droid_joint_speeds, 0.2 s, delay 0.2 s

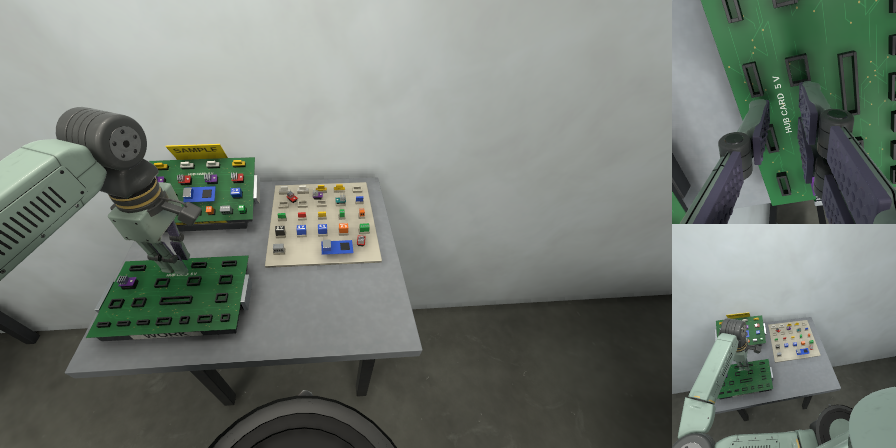R joints -80 99 79 112 77 96 80, 638 170 85, 0 1 -100, -91 41 0, 20. Torso joints 619. Base. Camera 233 -21 530, 67 -18 -72, -26 -96 0

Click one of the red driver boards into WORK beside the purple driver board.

[0.71, 0.04, 0.08, -0.23, 0.01, -0.05, 0.05, 0.83, 0.000, 0.000, 0.000, 0.00]
